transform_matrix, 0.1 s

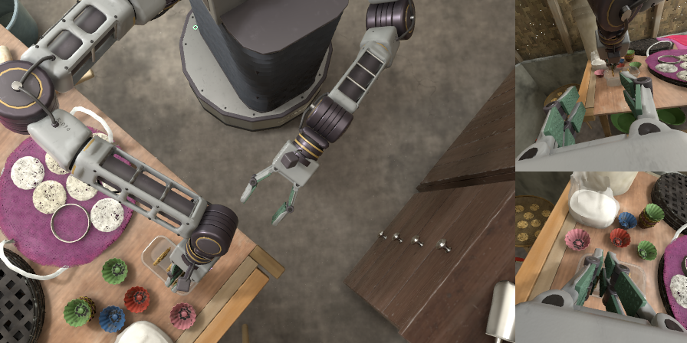R 591 -553 103, 20 -62 -75, -95 -31 0, 7. L 549 -307 158, 34 -90 -28, -92 -39 12, 70. Camera 560 -324 1061, -9 5 -99, 52 86 0
right matrix: 0.235 -0.951 0.203 0.591 -0.717 -0.311 -0.624 -0.553 0.657 0.001 -0.754 0.103; gripper: 0.007
left matrix: 0.213 -0.915 0.342 0.549 -0.218 -0.386 -0.897 -0.307 0.953 0.116 -0.281 0.158; gripper: 0.070

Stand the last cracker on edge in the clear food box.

right matrix: 0.236 -0.950 0.204 0.591 -0.717 -0.312 -0.624 -0.553 0.656 0.000 -0.755 0.075
left matrix: 0.213 -0.915 0.342 0.549 -0.217 -0.386 -0.897 -0.307 0.953 0.116 -0.281 0.158
